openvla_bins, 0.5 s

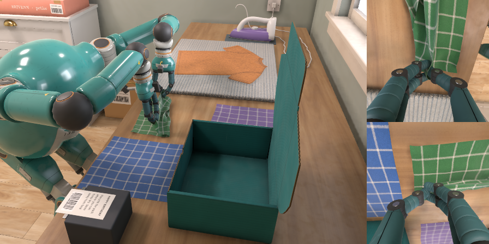R -105 -16 1106, 15 82 55, 14 -57 81, 0, tips 0 -4 145, 12 1 147, -12 3 146. L -78 -118 1274, -2 89 45, -99 -8 12, 0, tips 0 2 144, 12 -2 148, -12 1 145. Base. Camera 1382, 0 -85 -53

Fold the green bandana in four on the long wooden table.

112 140 139 123 132 118 0 128 128 128 128 128 128 128 128 128 111 142 139 132 127 126 1 128 128 128 128 128 128 128 128 128 128 128 128
